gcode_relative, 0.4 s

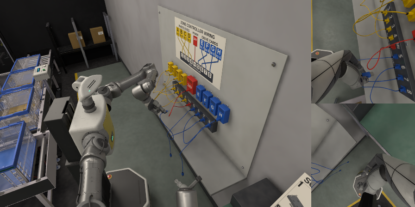R 460 -406 980, -25 89 -38, 38 -27 -89, 10, tips 16 32 134, 16 70 135, 7 46 80, -11 44 71. L 479 83 1032, 72 -42 -55, 17 -66 73, 1, tips 16 -38 134, 17 -62 135, 7 -48 68, -12 -47 60. Base. Camera 365 -898 1856, 5 80 -60, 99 -14 -10

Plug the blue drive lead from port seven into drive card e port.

T2 G91 G1 X30.2 Y4.8 Z33.1 A16.3 B4.1 C0.6 S0.0
